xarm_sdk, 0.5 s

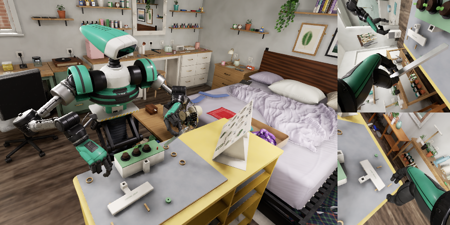R 535 -284 1013, -1 0 -100, 87 50 -1, 42, tips 15 18 124, 24 75 126, 6 75 125, -10 40 66, -21 39 60. L 563 74 1075, 77 0 -64, 1 100 1, 9, tips 15 -35 124, 24 -59 126, 6 -59 125, -10 -43 56, -22 -42 51. Base. Camera 1116 -424 1583, -69 54 -48, 59 80 6
right.set_servo_cartesian([534.9, -284.0, 1013.1, -179.6, 0.0, 119.9])
right.set_gripper_position(368)
right.move_thumb(14.6, 18.3, 124.3)
right.move_index(24.0, 74.8, 125.7)
right.move_middle(6.1, 74.9, 125.1)
right.move_ring(-9.8, 40.5, 65.9)
right.move_little(-21.5, 39.2, 60.0)
left.set_servo_cartesian([563.0, 73.6, 1074.6, 179.4, 50.5, 179.0])
left.set_gripper_position(81)
left.move_thumb(15.0, -35.0, 124.3)
left.move_index(24.0, -59.1, 125.7)
left.move_middle(6.3, -59.2, 125.4)
left.move_ring(-9.9, -42.9, 55.8)
left.move_little(-21.8, -42.0, 50.5)
base.move(0.0, 0.0, 0.0)

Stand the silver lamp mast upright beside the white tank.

right.set_servo_cartesian([534.7, -284.0, 1013.2, -179.6, 0.0, 119.9])
right.move_thumb(14.6, 18.0, 124.3)
right.move_middle(6.1, 74.3, 125.1)
right.move_ring(-9.9, 40.5, 65.4)
right.move_little(-21.2, 39.3, 60.1)
left.set_servo_cartesian([506.7, 11.2, 1080.6, 179.6, 71.0, 178.8])
left.set_gripper_position(0)
left.move_thumb(16.6, -49.1, 119.4)
left.move_index(22.7, -51.6, 123.3)
left.move_middle(6.2, -51.5, 122.3)
left.move_ring(-10.0, -43.1, 55.7)
left.move_little(-21.4, -42.0, 50.4)
base.move(0.0, 0.1, 0.0)
